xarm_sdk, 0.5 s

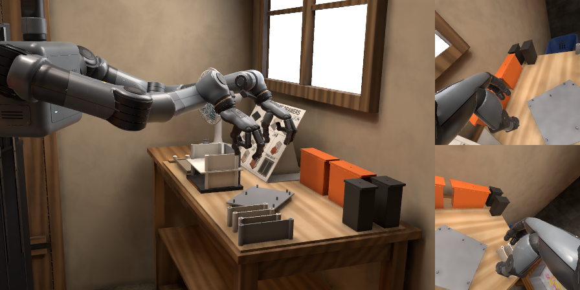R 640 69 949, 4 6 -100, 85 -52 1, 50, tips 17 13 124, 27 80 125, 6 80 124, -13 40 67. L 738 278 947, -1 -7 -100, -95 31 -1, 50, tips 17 -13 124, 27 -80 124, 6 -81 125, -13 -40 67. Base. Camera 656 -1287 1262, -7 97 -21, 100 8 1
right.set_servo_cartesian([639.8, 69.1, 949.0, 179.7, -4.3, 58.5])
right.set_gripper_position(443)
right.move_thumb(16.9, 13.3, 123.6)
right.move_index(26.5, 79.8, 125.0)
right.move_middle(5.6, 80.0, 124.3)
right.move_ring(-13.1, 40.3, 66.9)
left.set_servo_cartesian([737.6, 278.3, 947.0, -179.5, -4.1, -108.3])
left.set_gripper_position(446)
left.move_thumb(16.9, -13.4, 123.5)
left.move_index(26.6, -79.7, 124.2)
left.move_middle(5.6, -80.7, 125.1)
left.move_ring(-13.1, -40.3, 66.7)
base.move(0.0, 0.0, 0.0)

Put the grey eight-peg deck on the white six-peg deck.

right.set_servo_cartesian([639.3, 69.1, 902.6, 179.6, -4.3, 58.5])
right.move_thumb(17.2, 13.3, 123.6)
right.move_index(26.6, 80.1, 125.0)
right.move_middle(5.6, 80.2, 124.3)
right.move_ring(-13.1, 40.0, 67.3)
left.set_servo_cartesian([737.6, 278.5, 901.2, -179.3, -4.0, -108.3])
left.move_thumb(17.4, -13.3, 123.5)
left.move_index(26.5, -79.3, 124.2)
left.move_middle(5.6, -80.0, 124.6)
left.move_ring(-13.2, -40.2, 66.7)
